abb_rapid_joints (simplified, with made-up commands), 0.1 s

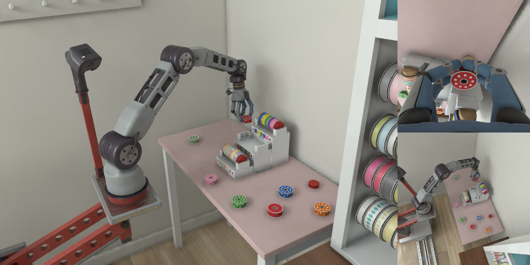R joints -17 44 70 -9 66 3, 961 160 161, 4 -14 -99, 96 30 0, 0, tips 18 -11 141, 18 5 139, -18 33 146, -18 -33 146. Torso joints 366. Base. Camera 84 -1174 856, 38 81 -44, 89 -45 -6
MoveAbsJ [-16.8,43.6,70.3,-9.5,66.3,3.4], v10, fine, tool0;
g_MoveTo 0.5;
Set_thumb [18.4,-11.3,141.3];
Set_index [18.4,5.2,139.2];
Set_middle [-18.4,32.9,146.0];
Set_ring [-18.4,-33.0,146.1];
Set_torso [366.1];
Set_base [0.0,0.0,0.0];

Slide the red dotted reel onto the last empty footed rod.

MoveAbsJ [-14.2,46.2,63.8,-9.3,70.4,2.6], v300, fine, tool0;
g_MoveTo 0.6;
Set_thumb [18.4,-10.4,140.6];
Set_middle [-18.4,5.5,137.8];
Set_ring [-18.4,-5.6,137.7];
